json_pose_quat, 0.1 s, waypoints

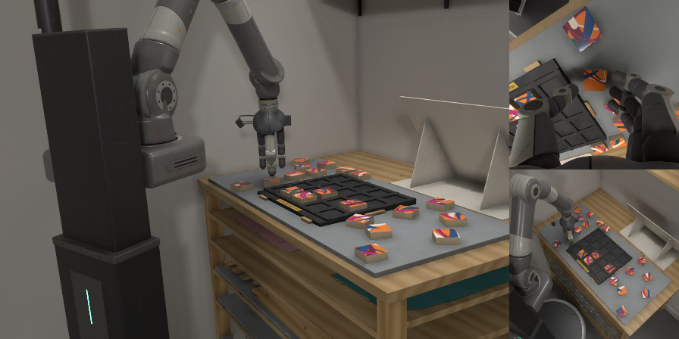R 539 16 79, 2 1 -100, 81 58 2, 56, tips 0 -40 176, 30 38 178, 0 38 178, -30 39 178. Base. Camera -777 -997 482, 75 62 -24, 62 -78 -6
{"arm": {"position": [0.539, 0.016, 0.079], "rotation": [0.006, 0.455, 0.890, 0.010], "gripper": 0.056, "thumb": [0.000, -0.040, 0.176], "index": [0.030, 0.038, 0.178], "middle": [0.000, 0.038, 0.178], "ring": [-0.030, 0.039, 0.178]}, "base": [0.000, 0.000, 0.000]}

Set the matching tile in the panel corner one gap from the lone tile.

{"arm": {"position": [0.539, 0.019, 0.071], "rotation": [0.006, 0.456, 0.890, 0.014], "thumb": [0.000, -0.041, 0.176], "middle": [0.000, 0.039, 0.178]}, "base": [0.000, 0.000, -0.001]}
